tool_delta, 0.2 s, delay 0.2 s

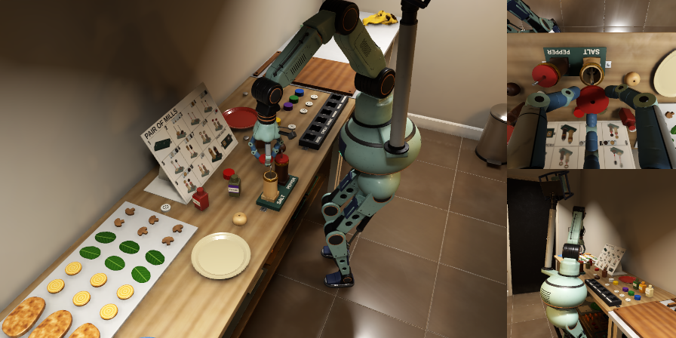R 37 898 1181, 0 100 -1, -83 0 -56, 43, tips 0 -28 146, 26 16 146, -26 15 146. Base. Camera 1088, -1 63 78, 100 1 0

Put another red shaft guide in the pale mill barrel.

R509494503500500500485t500511496i486492495m513492495 B500500500
